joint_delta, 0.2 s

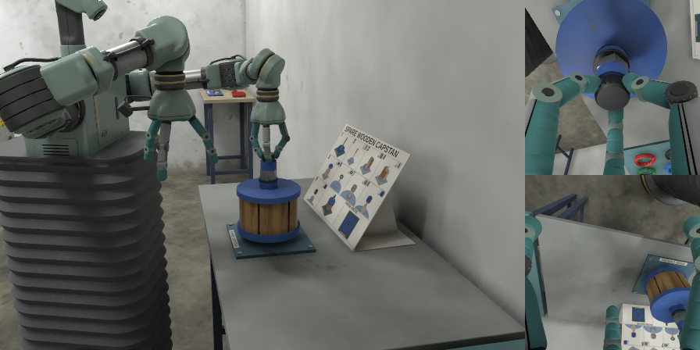R joints 115 63 -90 119 -117 131 100, 383 -320 327, 0 0 -100, 0 100 0, 142, tips 0 -82 147, 71 41 147, -71 41 147. L joints 96 14 -83 82 136 -123 -41, 537 34 251, 1 1 -100, 88 48 1, 27, tips 0 20 146, 16 -12 145, -23 -9 146. Torso joints 381. Base. Camera 678 -1242 599, -12 95 -30, 99 12 0

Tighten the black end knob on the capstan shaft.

L502497498497505498499498t500502500i501499500m499499501 B500500500
